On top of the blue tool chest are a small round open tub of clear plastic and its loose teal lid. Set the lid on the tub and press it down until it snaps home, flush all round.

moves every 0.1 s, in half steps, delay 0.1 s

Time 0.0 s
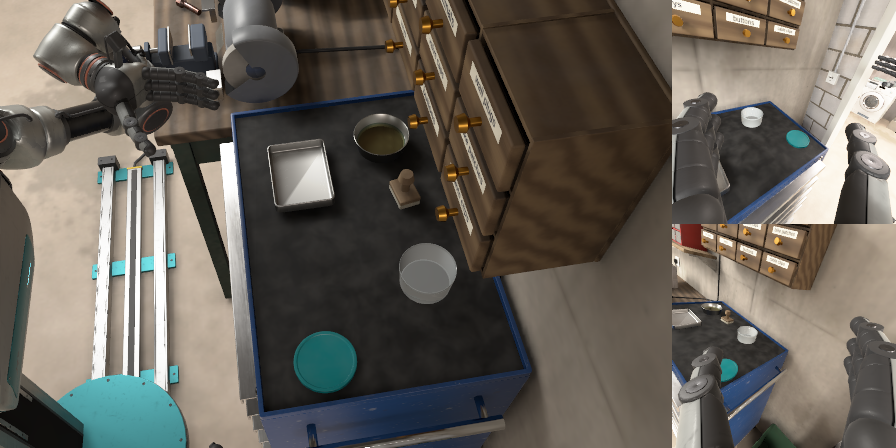C557 R476673281569507572569463438126t500425645i523574647m500574647r477574647e405744222 L437678418585509448449489415126t500576645i523426647m500426647r477426647e392745490

hold
L502500498
L509500493500502502500
L523500486497504504500
L539504476497506506500
L555508465497508508500e525496482
L567514450498508512500e536492480
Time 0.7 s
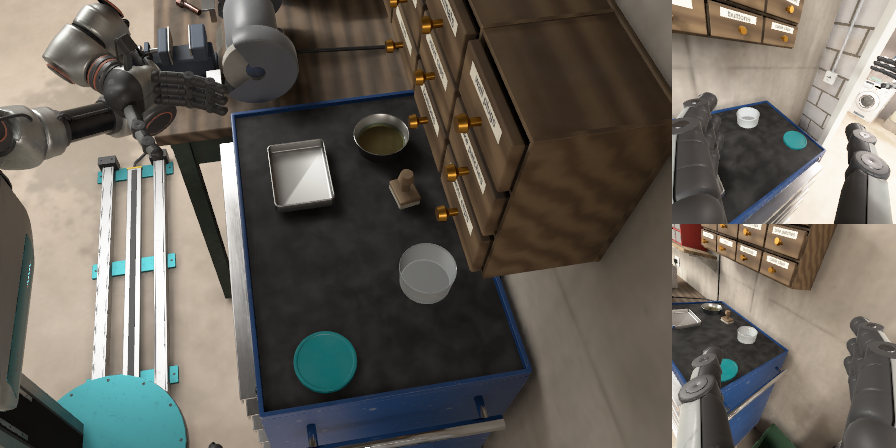C557 R476673281569507572569463438126t500425645i523574647m500574647r477574647e405744222 L442679415583511445447486417126t500576645i523426647m500426647r477426647e396745488

L580524436500508514500e543490471
L586536421502510514500e546490465
L591550408506510513500e549488460
L591566396512508514500e552488456
L586584387516508513500e550480454
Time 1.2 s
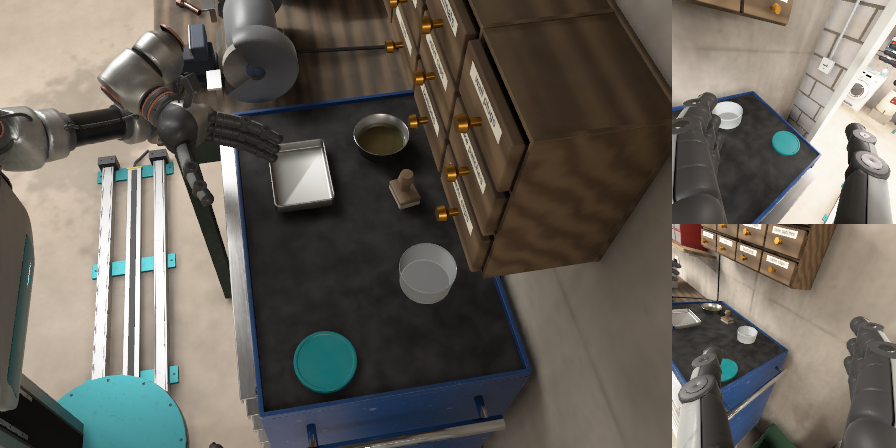C557 R476673281569507572569463438126t500425645i523574647m500574647r477574647e405744222 L463687396576521438442480421126t500576645i523426647m500426647r477426647e407742479

L578598383520508512500e546478455
L570610386525506508500e544480455
L558618396528506505500e542474452
L548620409530506501500e538476458
L537614425531504499500e533476461
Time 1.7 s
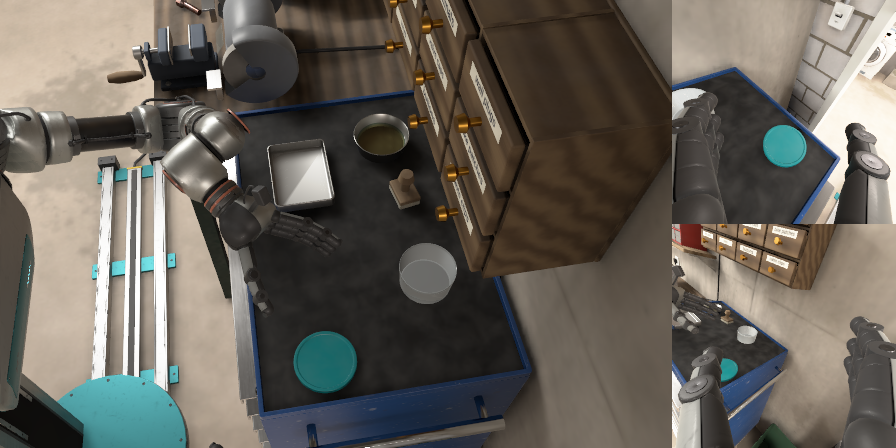C557 R476673281569507572569463438126t500425645i523574647m500574647r477574647e405744222 L482711368570539439438489422126t500576645i523426647m500426647r477426647e420736466

L528604442529504499500e526480466
L523590459525504498500e521480471
L519572473521504497500e516484478
L511550482515502496500e513486484
L506530491509502497500
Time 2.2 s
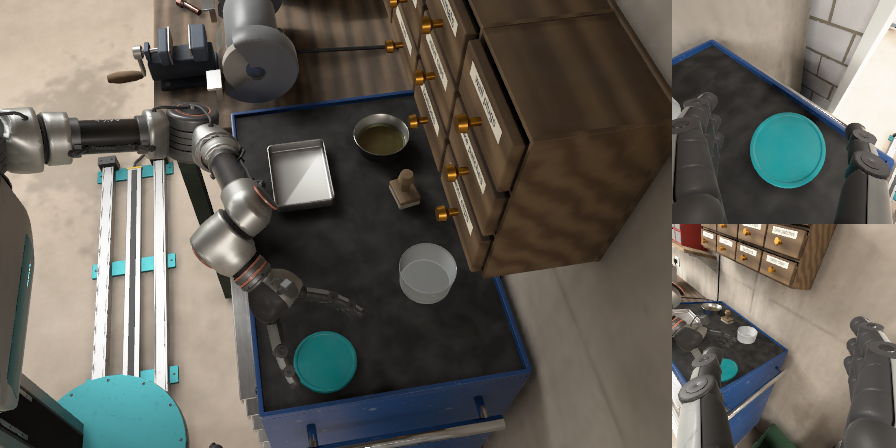C557 R476673281569507572569463438126t500425645i523574647m500574647r477574647e405744222 L492741351568553449435511425126t500576645i523426647m500426647r477426647e427731458

hold
hold
hold
hold
L502512502t500497500i500503500m500503500r500503500
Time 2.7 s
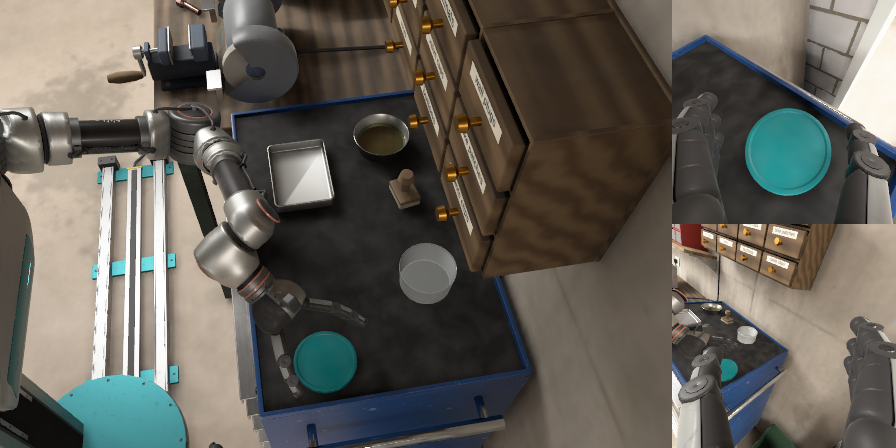C557 R476673281569507572569463438126t500425645i523574647m500574647r477574647e405744222 L492745350568554450434515426126t500576645i523426647m500426647r477426647e428730457

L502522502502498500500t500495500i500505500m500505500r500505500
L501524504t500495500i500505500m500505500r500505500
L502522502t500497501i500501500m500501500r500501500
L502520502t500487504i500506502m500506502r500506502
L500516500t500498500i500501500m500501500r500501500
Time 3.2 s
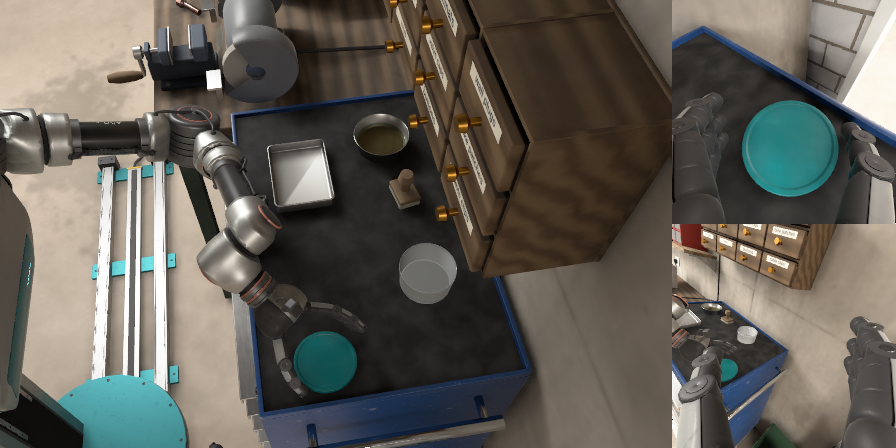C557 R476673281569507572569463438126t500425645i523574647m500574647r477574647e405744222 L493750350568554451435515426122t500570646i523431647m500431647r477431647e427732457

L500512500t500490502i500506501m500506501r500506501
L502514502t500483503i500509502m500509502r500509502
L502514502t500504498i500498499m500498499r500498499
L504514503504500501500
Lt500508497r500493498
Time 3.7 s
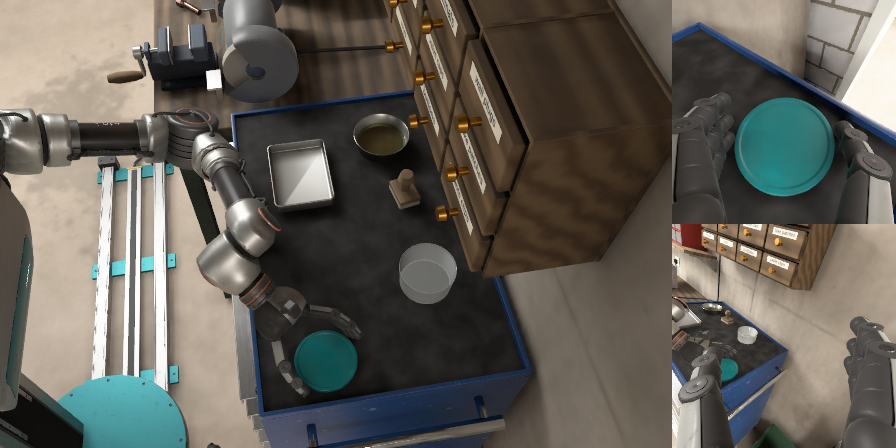C557 R475672281569507572569462438126t500425645i523574647m500574647r477574647e405744222 L492751350568554450435513425110t500564647i523437648m500437648r477437648e426734457

Lt500508497r500495498
L500510502
L498506500t500507497
L498500500
Lt500507498r500501501
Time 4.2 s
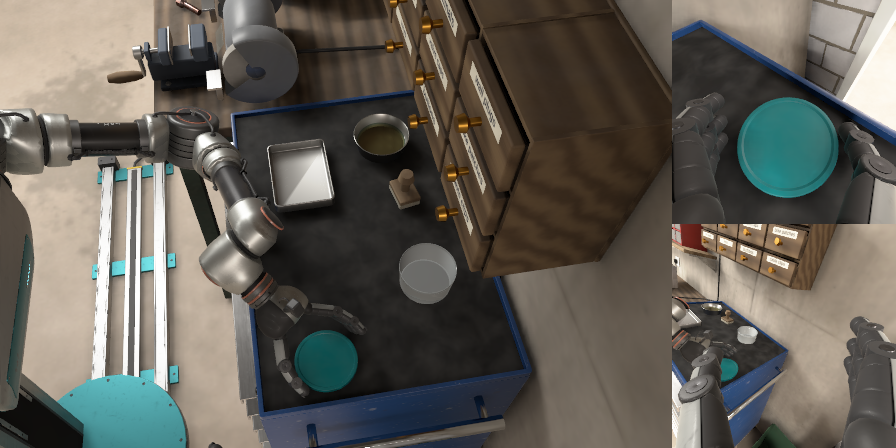C557 R476673281569507572569463438126t500425645i523574647m500574647r477574647e405744222 L493752350568554450435513425119t500569645i523433647m500433647r477431646e426734457

L500500500
hold
Lt500501500
Lt500495501i500503500m500503500r500503500
Lt500488502i500508500m500508500r500508500
Lt500487502i500504500m500504500r500505500
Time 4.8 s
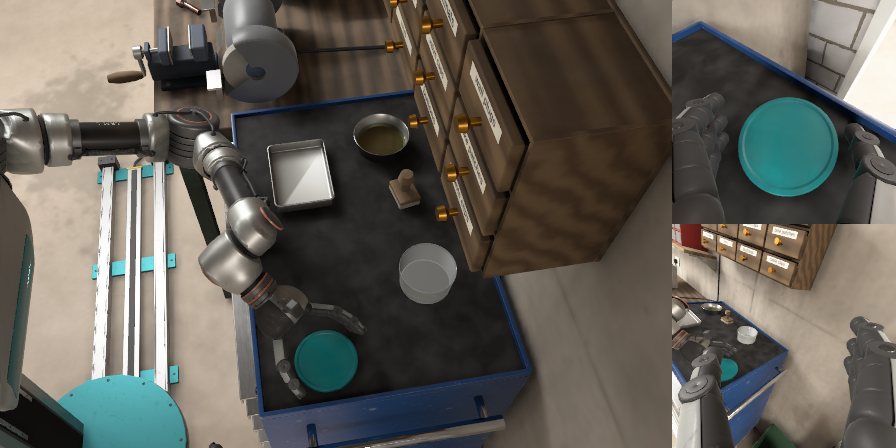C557 R476673281569507572569463438126t500425645i523574647m500574647r477574647e405744222 L493751350568555451435514426123t500574643i523433647m500433647r477432647e426733457

Lt500493502i500501500m500501500r500501500
Lt500494502i500500501m500500501r500500501
Li500501500m500501500
Lr500501500
Lt500496501r500501500
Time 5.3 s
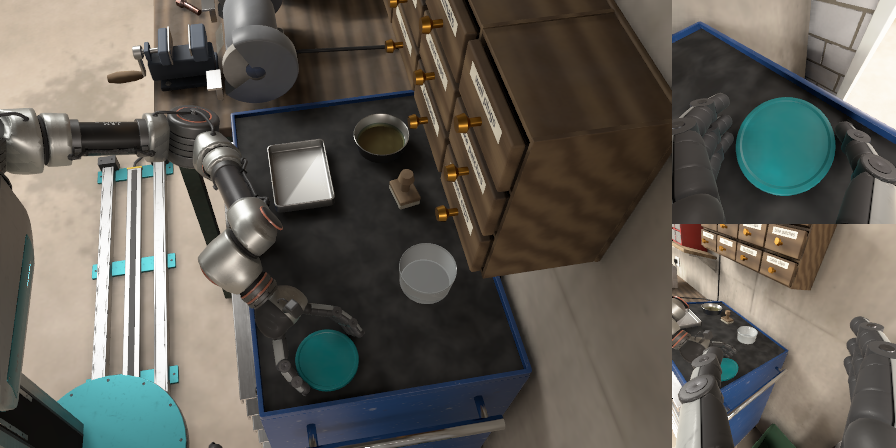C557 R476673281569507572569463438126t500425645i523574647m500574647r477574647e405744222 L492751350568555451435514426109t500565645i523437647m500437647r477437647e426733457

Lt500496500i500501500m500501500r500502499
Lt500496500i500501500m500501500r500502500
Lt500496500i500502500m500502500
Lt500496500r500502500
Li500502500m500502500
Lt500496500i500502500m500502500r500503500
Lr500504500
Lt500496500i500502500m500502500
Lt500495501r500505501
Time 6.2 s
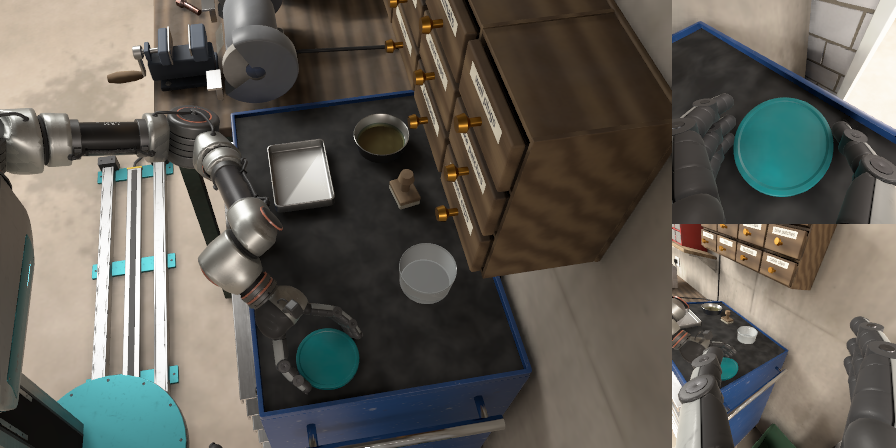C557 R476673281569507572569463438126t500425645i523574647m500574647r477574647e405744222 L493751350568555451435514426101t500561645i523442647m500442647r477439646e426733457

Li500502500m500502500
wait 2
L502498500t500495500i500501500m500501500r500506500
L504484503500498500500
L509468510500496500500
L522452528500494498500
L539444547502494498500
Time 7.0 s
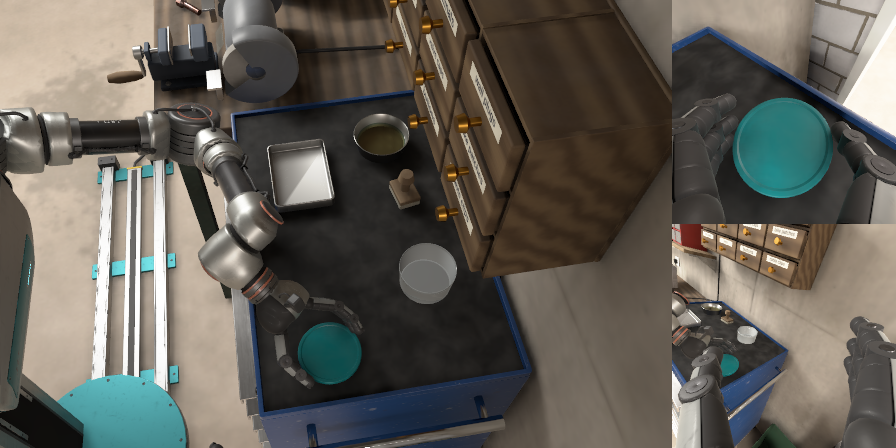C557 R476673281569507572569463438126t500425645i523574647m500574647r477574647e405744222 L494747352569555452436514424098t500560645i523444647m500444647r477438646e427731457

L553450562502494500500
L557462568500492500500
L561474573500492498500
L561480573502492498500
L562488575502492500500
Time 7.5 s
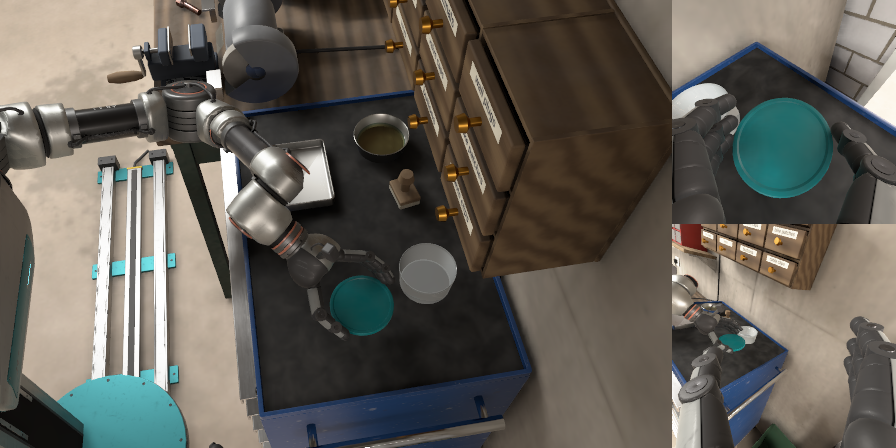C557 R476673281569507572569463438126t500425645i523574647m500574647r477574647e405744222 L507736368572555457441516421098t500560645i523444647m500444647r477438646e427723464

L561492573500492500500
L555496568500492498500
L549498559500492498500
L537502545
L527504533500496500500
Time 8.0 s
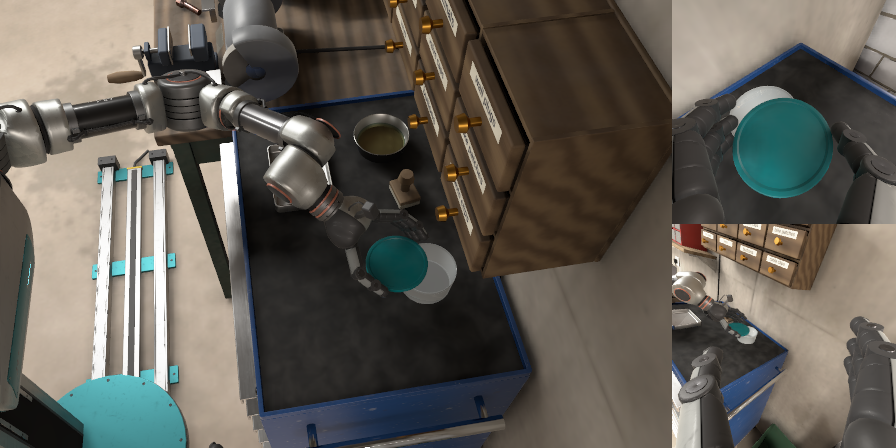C557 R476673281569507572569463438126t500425645i523574647m500574647r477574647e405744222 L524734388575555463447516417098t500560645i523444647m500444647r477438646e425720469

L515504519
hold
Li500501500m500501500r500507502
hold
L504500499
L527504494
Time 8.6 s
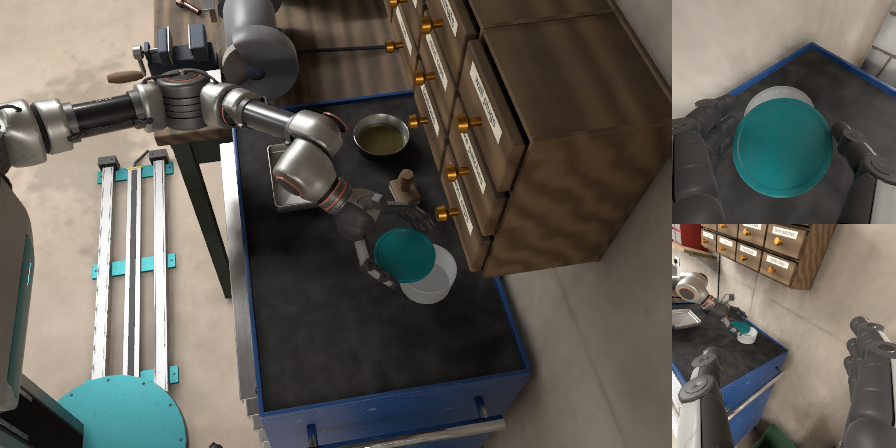C557 R476673281569507572569463438126t500425645i523574647m500574647r477574647e405744222 L527735391576555464448516416097t500560645i523445647m500445647r477438646e425720469

L553508489
L553512489
L540510491
L521508497
L504506499
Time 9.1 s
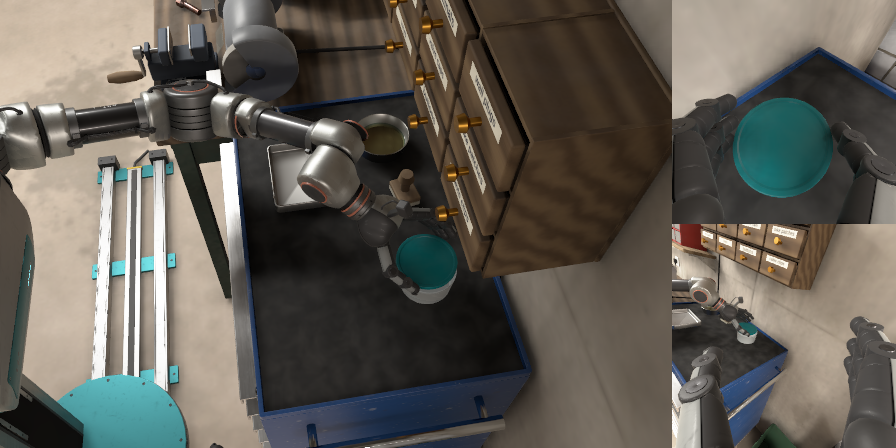C557 R476673281569507572569463438126t500425645i523574647m500574647r477574647e405744222 L537737389575555464448516416097t500560645i523445647m500445647r477438646e429719461

L498510502
L500512500
L500512500
L500512500
L500510500
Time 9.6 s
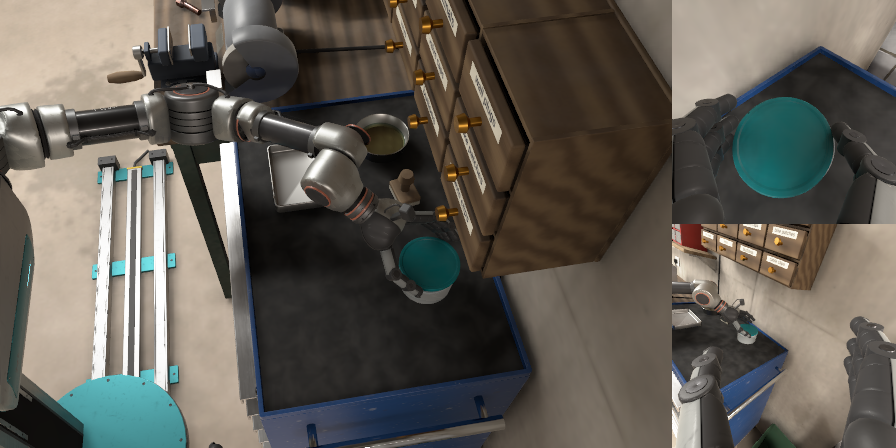C557 R476673281569507572569463438126t500425645i523574647m500574647r477574647e405744222 L538739389576555464448516416097t500560645i523445647m500445647r477438646e429720460

Lt500495501i500501500m500501500r500508501
hold
hold
L500496500
L500488500
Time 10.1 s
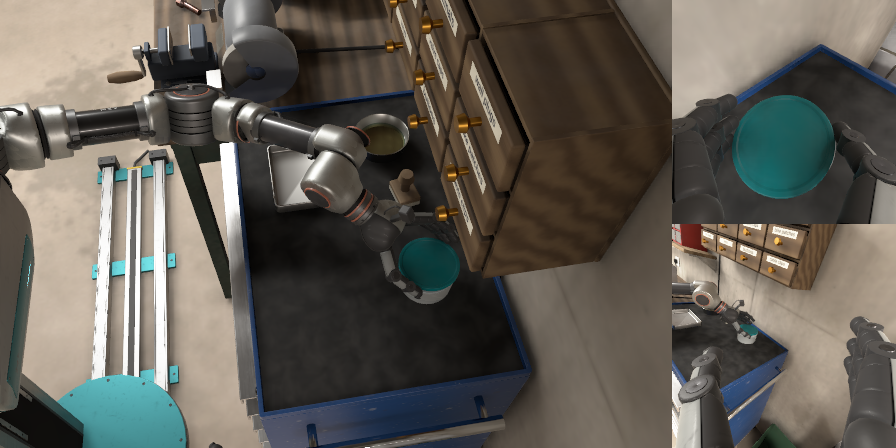C557 R476673281569507572569463438126t500425645i523574647m500574647r477574647e405744222 L538740389576555464448516416096t500559645i523445647m500445647r477438646e429721460

L500486498
L499488496
L497492493
L497496491
L499500494
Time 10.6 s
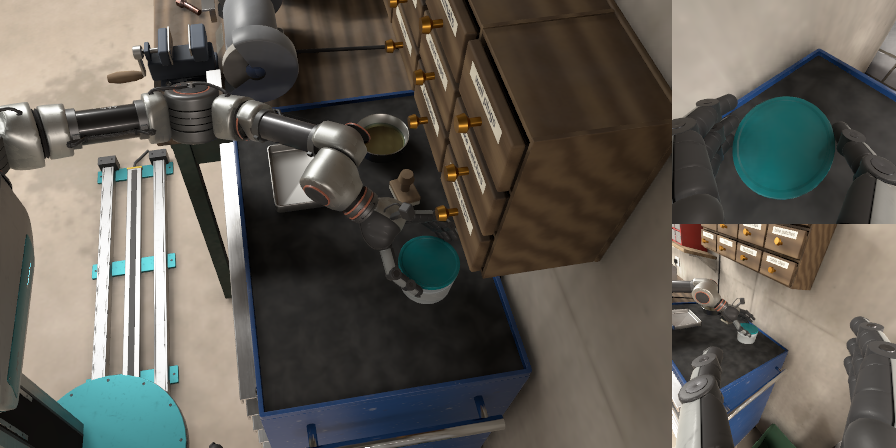C557 R476673281569507572569463438126t500425645i523574647m500574647r477574647e405744222 L538737388576555464448516416096t500559645i523445647m500445647r477439646e429719460

hold
hold
L500504500507500497500
L500506498511500494500
L500508498509500495500
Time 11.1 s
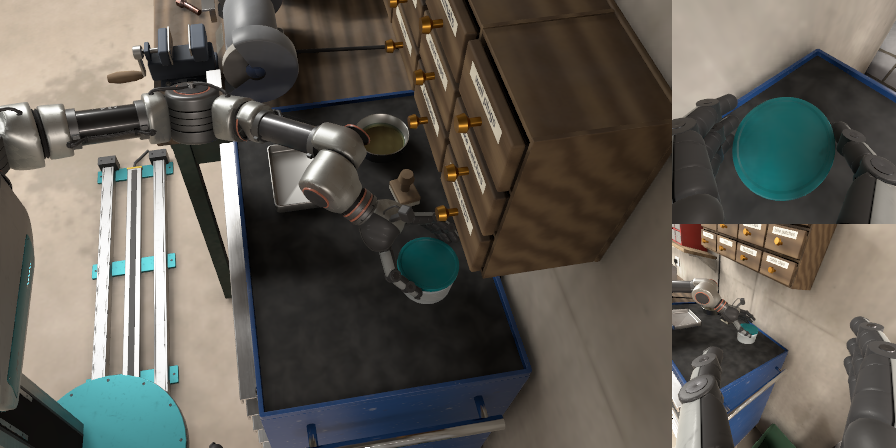C557 R476673281569507572569463438126t500425645i523574647m500574647r477574647e405744222 L538738387576555465449518416096t500559645i523445647m500445647r477439646e430719460

L500510500
L500510500
L500510500
L500512500
L500510500
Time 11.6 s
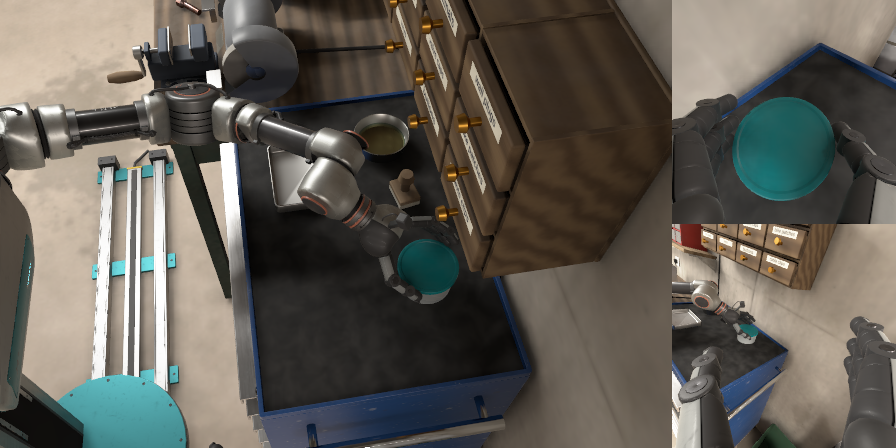C557 R476673281569507572569463438126t500425645i523574647m500574647r477574647e405744222 L538740387577555467449523417096t500559645i523445647m500445647r477439646e430719459

L500506500
L500506500
L500506500500500500500
hold
L500500500
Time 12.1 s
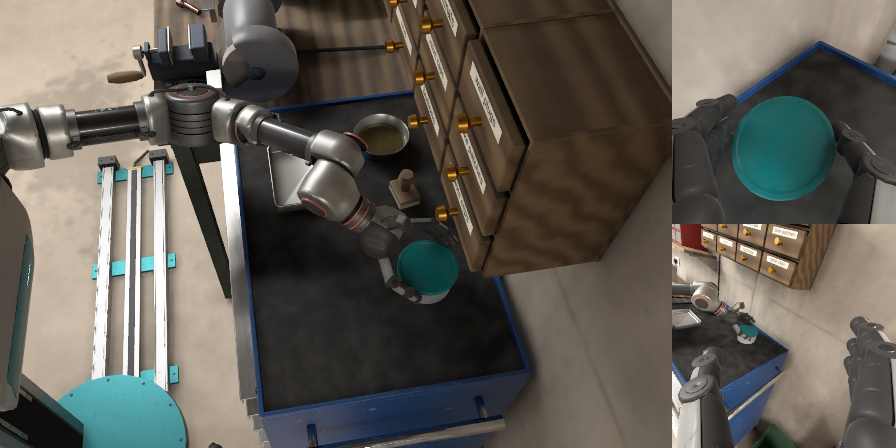C557 R476673281569507572569463438126t500425645i523574647m500574647r477574647e405744222 L538741387577554467449522417096t500559645i523445647m500445647r477438646e430720459

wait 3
Lt500496500r500506501
Lt500498500r500503500
Lt500501500r500499500
Li500499500m500499500r500499500
Lt500502500i500497500m500497500r500498500
Lt500503500i500496500m500496500r500498500
Lt500505500i500494500m500494500r500496500
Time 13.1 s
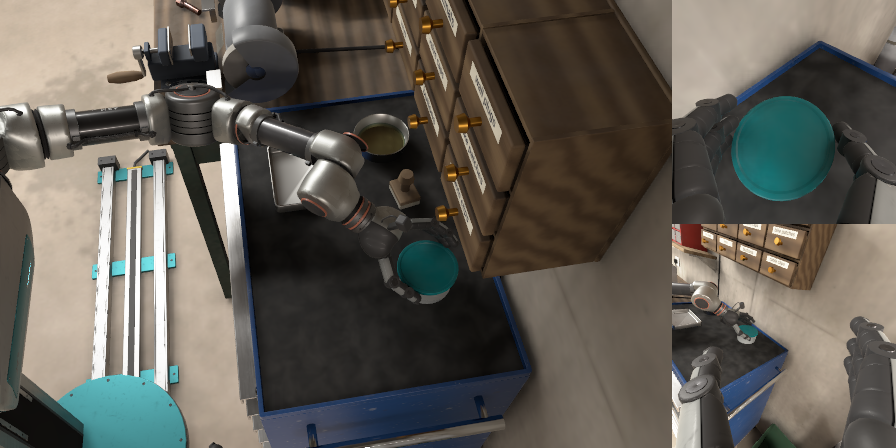C557 R476673281569507572569463438126t500425645i523574647m500574647r477574647e405744222 L538741387577554467449523417099t500561645i523444647m500444647r477436646e429720460

Lt500509500i500488500m500488500r500492501
Lt500511501i500486500m500486500r500495502
Li500489500m500489500r500494501
Li500494500m500494500
Lt500504500
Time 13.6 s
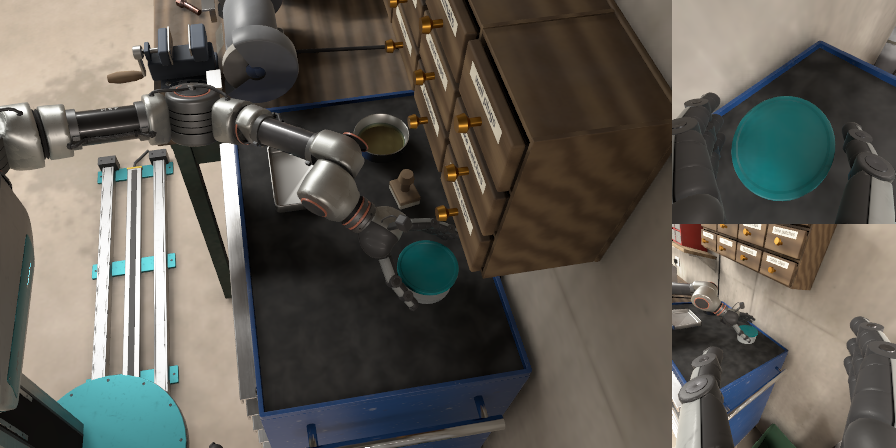C557 R476673281569507572569463438126t500425645i523574647m500574647r477574647e405744222 L538741387577554467449523417126t500573646i523428647m500428647r477427647e429720460

Li500499500m500499500
L500490500t500502499
L502478500
L506472511
L514472527501502504500
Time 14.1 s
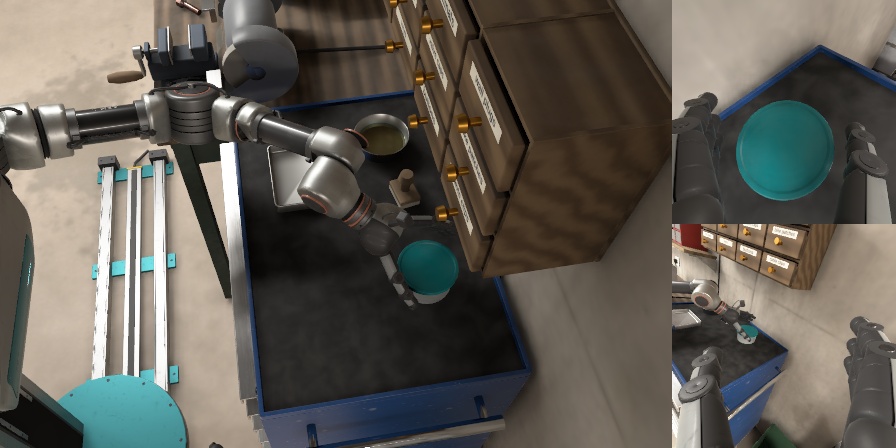C557 R476673281569507572569463438126t500425645i523574647m500574647r477574647e405744222 L538738387577554467449523417126t500575645i523426647m500426647r477425647e430719460

L528478551503504509500
L540484574502504512500
L538494573502504511500
L531506556503504509500
L517506531
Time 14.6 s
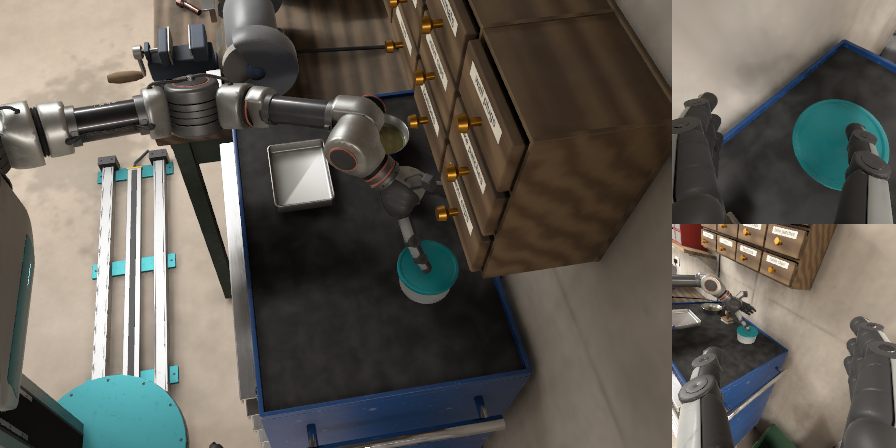C557 R476673281569507572569463438126t500425645i523574647m500574647r477574647e405744222 L546734403571561466444520419126t500576645i523426647m500426647r477425647e431714459

L506502511
hold
hold
hold
L500508500
L500520500
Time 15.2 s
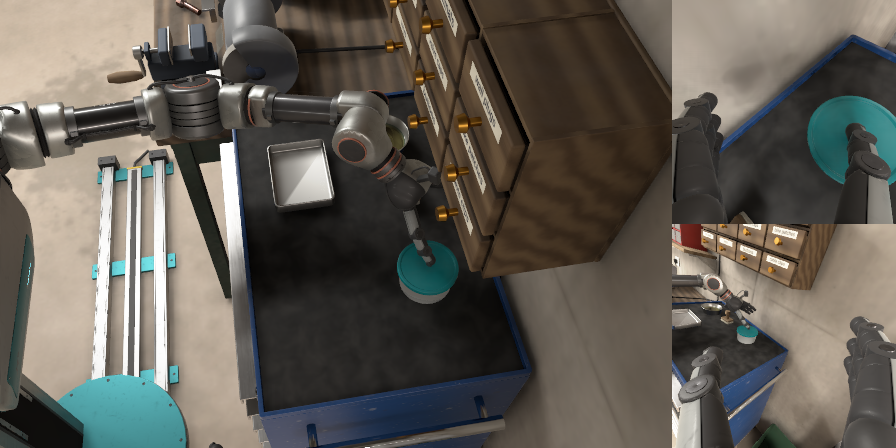C557 R476673281569507572569463438126t500425645i523574647m500574647r477574647e405744222 L548735405570562466444519420126t500576645i523426647m500426647r477425647e432713458

L502526500
L504532503
L506542501
L510548502
L510550502
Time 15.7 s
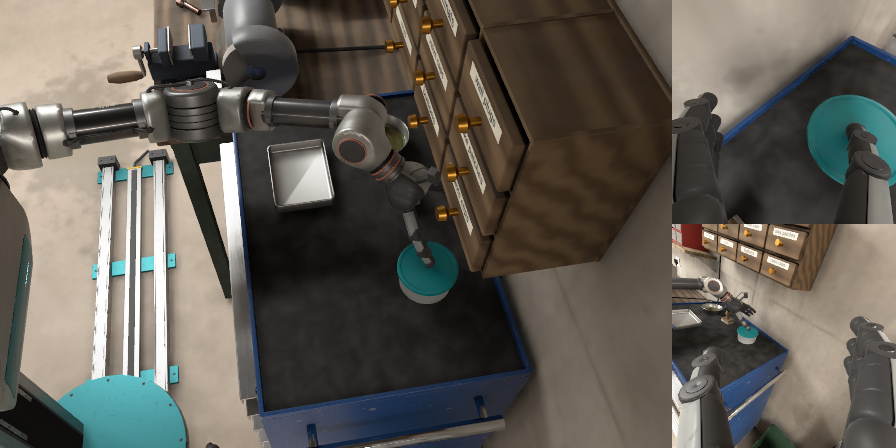C557 R475672281569507572569462438126t500425645i523574647m500574647r477574647e405744222 L548737406570561463444515419126t500576645i523426647m500426647r477425647e431716457

L512554500t500499501
L512552500
L512552500t500497501
hold
Lt500496502
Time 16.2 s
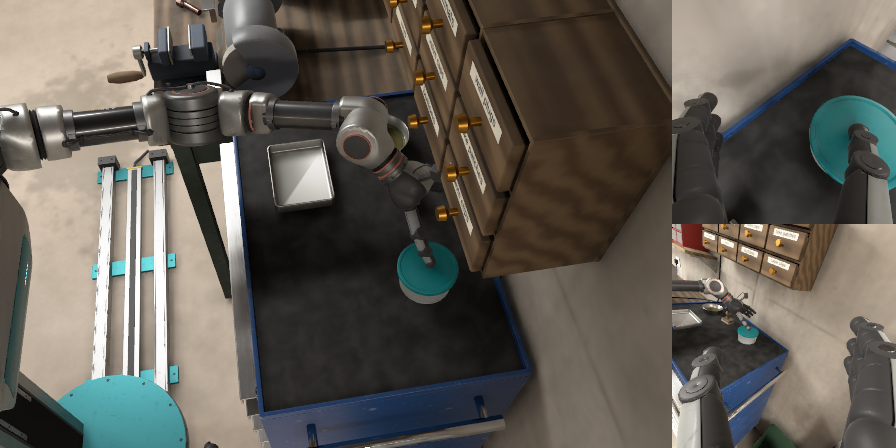C557 R474672281569507572569462438126t500425645i523574647m500574647r477574647e405744222 L548738406569561460443511418126t500578644i523426647m500426647r477425647e432717456

Lt500495502
hold
Lt500494503
L507532497
L503514496t500494503
L501488496
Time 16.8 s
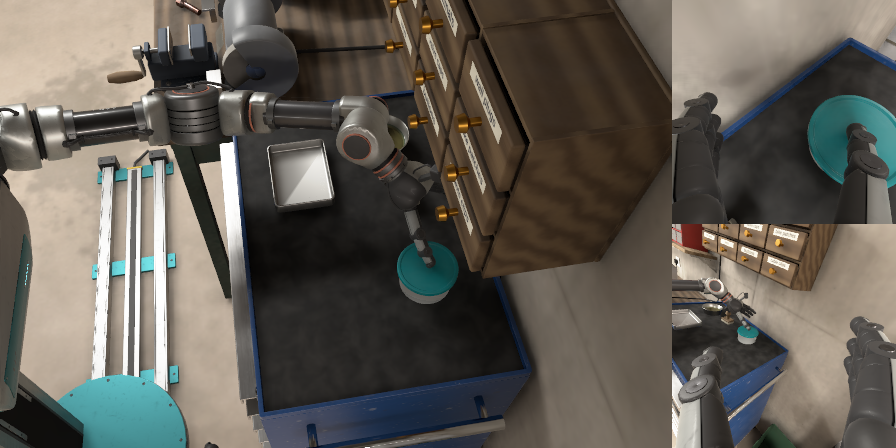C557 R475672281569507572569462438126t500425645i523574647m500574647r477574647e405744222 L548738406568561461443511418126t500576645i523426647m500426647r477425647e432717456

L496460497t500495502
L483426503t500497501
L465408514t500502499
L447410526
L434422533
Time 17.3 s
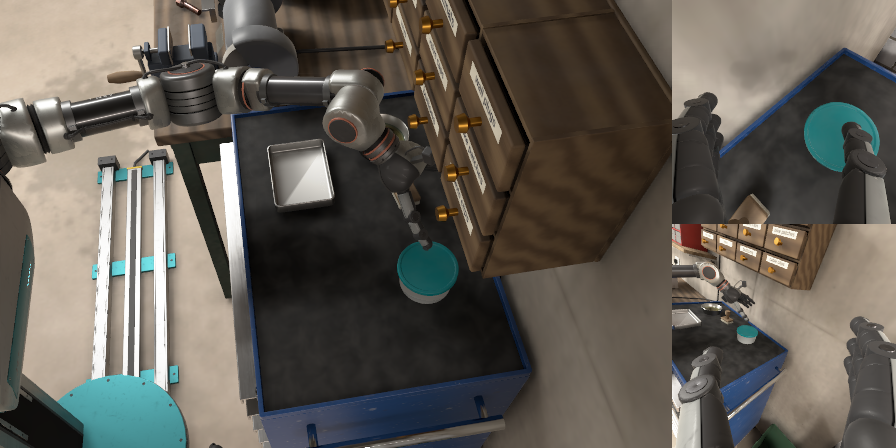C557 R476672281569507572569463438126t500425645i523574647m500574647r477574647e405744222 L543721407570562466444519419126t500573646i523426647m500426647r477425647e431708462

L431440535t500502499
L436458532
L449472524
L463482516
L480492509
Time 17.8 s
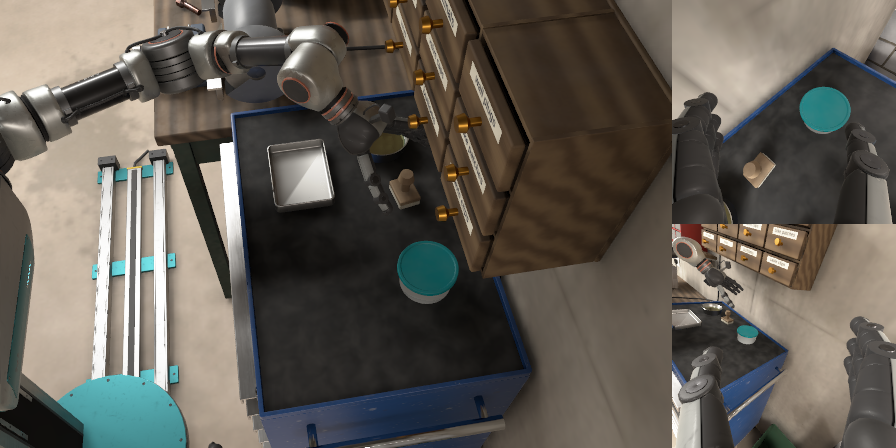C557 R476672281569507572569463438126t500425645i523574647m500574647r477574647e405744222 L527708416571562466444520420126t500575645i523426647m500426647r477425647e422703478

hold
hold
hold
hold
hold
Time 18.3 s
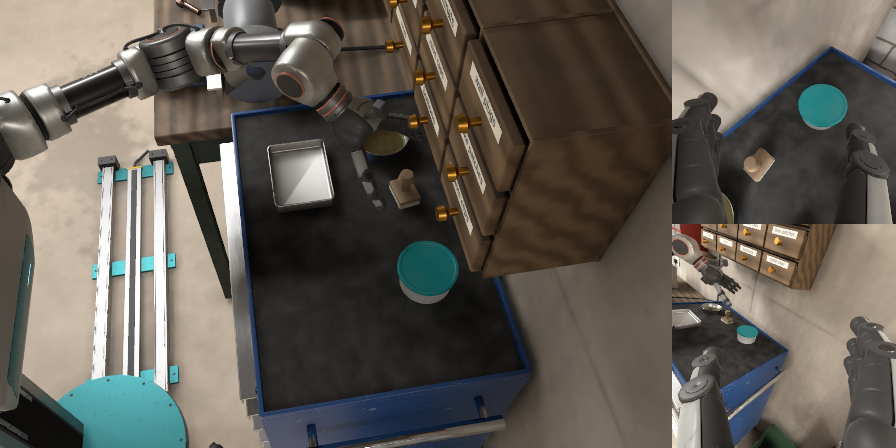C557 R476673281569507572569463438126t500425645i523574647m500574647r477574647e405744222 L525708416570562466444520420126t500575645i523426647m500426647r477425647e420703480

hold
hold
hold
hold
hold
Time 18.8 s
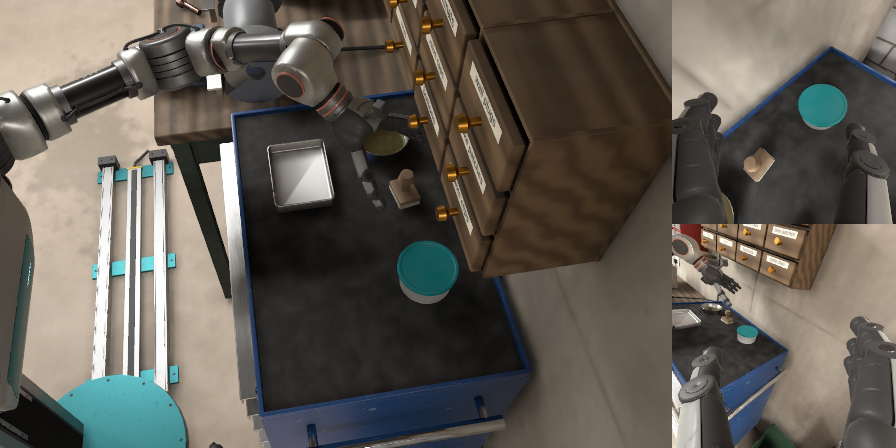C557 R476673281569507572569463438126t500425645i523574647m500574647r477574647e405744222 L525708416570562466444520420126t500575645i523426647m500426647r477425647e420703480

done
